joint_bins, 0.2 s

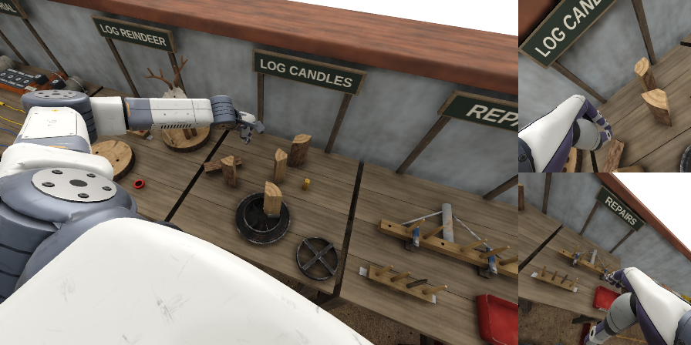R joints -24 42 29 144 45 -86 19, 356 -353 1130, 0 0 -100, 100 0 0, 96, tips 15 -12 123, 21 106 124, 4 106 125, -13 107 122, -28 104 102. L joints 42 68 -66 99 37 -47 58, 547 398 997, 0 0 -100, -98 -18 0, 0, tips 15 -40 124, 17 -51 126, 6 -43 69, -10 -41 61, -21 -40 55. Torso joints 901. Base. Head 35 55. Camera 109 41 1601, 47 33 -82, 57 -82 0

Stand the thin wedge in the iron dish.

127 128 129 129 128 128 128 255 128 128 128 128 128 128 128 128 128 128 128 128 128 128 128 120 141 127 139 127 139 128 0 128 131 129 128 124 129 128 128 128 128 128 128 128 128 129 128 128 128 128 128 128
